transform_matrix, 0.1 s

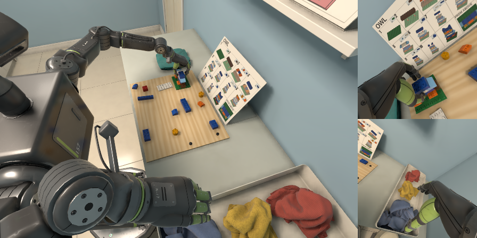R 370 -261 414, 0 0 -100, 100 0 0, 96, tips 15 -12 123, 21 106 124, 4 106 125, -13 107 122, -28 104 102. L 516 523 100, 1 -1 -100, -99 -10 -1, 42, tips 15 -18 124, 24 -75 125, 6 -75 125, -10 -41 63, -22 -40 57. Base. Camera 377 -349 820, 7 59 -80, 99 -16 -3
right matrix: 0.000 1.000 -0.001 0.370 1.000 0.000 0.001 -0.261 0.001 -0.001 -1.000 0.414; gripper: 0.096; thumb: 0.015 -0.012 0.123; index: 0.021 0.106 0.124; middle: 0.004 0.106 0.125; ring: -0.013 0.107 0.122; little: -0.028 0.104 0.102
left matrix: 0.101 -0.995 0.007 0.516 -0.995 -0.101 -0.009 0.523 0.009 -0.006 -1.000 0.100; gripper: 0.042; thumb: 0.015 -0.018 0.124; index: 0.024 -0.075 0.125; middle: 0.006 -0.075 0.125; ring: -0.010 -0.041 0.063; little: -0.022 -0.040 0.057
base: 0.000 0.000 0.000

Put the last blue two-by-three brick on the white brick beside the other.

left matrix: 0.101 -0.995 0.009 0.518 -0.995 -0.101 -0.009 0.516 0.010 -0.008 -1.000 0.116; thumb: 0.015 -0.018 0.125; ring: -0.010 -0.041 0.065; little: -0.022 -0.040 0.058
